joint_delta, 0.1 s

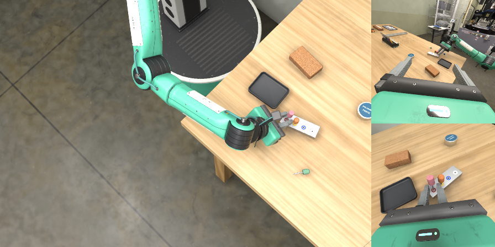R joints 43 30 -22 73 -92 85 -64, 712 -230 37, 15 79 -59, 98 -18 1, 19. L joints 20 14 -2 141 -126 80 -9, 500 117 242, 64 -74 -21, -76 -65 -3, 110. Torso joints 600. Camera 935 -666 1349, -30 14 -94, 64 77 -9

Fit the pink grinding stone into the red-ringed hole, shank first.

R499506502499504504496500
